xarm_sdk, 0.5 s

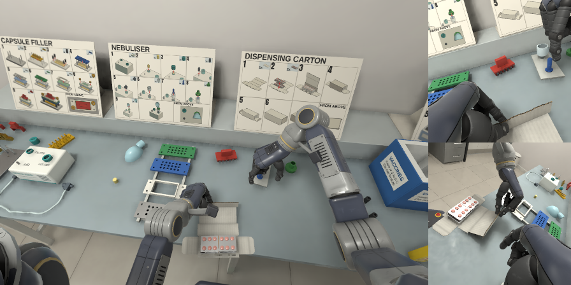R 468 -110 932, -16 -8 -98, -23 97 -5, 48, tips 15 4 124, 15 90 125, 6 43 74, -10 40 66, -22 39 60. L 393 60 870, 12 -39 -91, -99 -13 -8, 0, tips 15 -41 124, 16 -53 126, 6 -44 72, -10 -40 63, -21 -39 57. Base. Camera 110 9 1511, 65 8 -76, 13 -99 0
right.set_servo_cartesian([467.6, -110.0, 932.5, -177.4, -9.9, -166.9])
right.set_gripper_position(421)
right.move_thumb(15.1, 4.1, 124.4)
right.move_index(15.0, 89.9, 125.2)
right.move_middle(6.1, 43.3, 74.3)
right.move_ring(-9.8, 40.1, 66.1)
right.move_little(-21.6, 39.3, 59.6)
left.set_servo_cartesian([393.1, 60.3, 870.5, -175.1, -23.8, -84.4])
left.set_gripper_position(0)
left.move_thumb(15.2, -40.6, 124.2)
left.move_index(16.4, -52.5, 125.7)
left.move_middle(6.3, -43.6, 71.6)
left.move_ring(-9.6, -40.3, 63.2)
left.move_little(-20.8, -39.0, 57.1)
base.move(0.0, 0.0, 0.0)

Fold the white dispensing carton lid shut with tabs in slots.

right.set_servo_cartesian([467.7, -110.0, 932.4, -177.4, -9.9, -166.9])
right.set_gripper_position(422)
right.move_thumb(15.0, 4.1, 124.3)
right.move_middle(6.1, 43.4, 74.4)
right.move_ring(-10.7, 40.2, 66.2)
right.move_little(-21.2, 39.3, 58.9)
left.set_servo_cartesian([406.4, 40.6, 870.9, -175.0, -23.7, -86.6])
left.move_thumb(16.2, -52.5, 119.9)
left.move_index(18.5, -40.3, 121.0)
left.move_middle(6.3, -43.7, 66.2)
left.move_ring(-9.5, -40.7, 57.9)
left.move_little(-20.7, -39.8, 53.6)
